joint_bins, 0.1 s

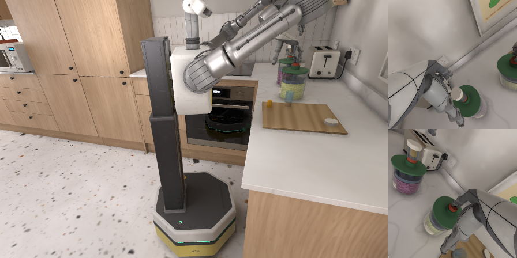R joints 119 37 -79 100 -96 84 -92, 517 80 1097, 2 1 -100, 100 4 2, 103, tips 9 -8 134, 25 109 136, 7 112 134, -11 43 71. L joints 84 78 -41 106 93 -88 31, 622 319 1205, 0 0 -100, -94 34 0, 104, tips 9 10 133, 25 -112 135, 6 -113 135, -11 -113 131. Torso joints 615. Base. Camera 52 -993 1311, -2 88 -47, 100 -1 -6

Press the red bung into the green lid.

126 127 127 129 126 127 129 251 128 128 128 128 128 128 128 128 128 128 128 128 128 127 128 127 128 128 128 255 128 128 128 128 128 128 128 128 128 128 128 128 128 128 128 128
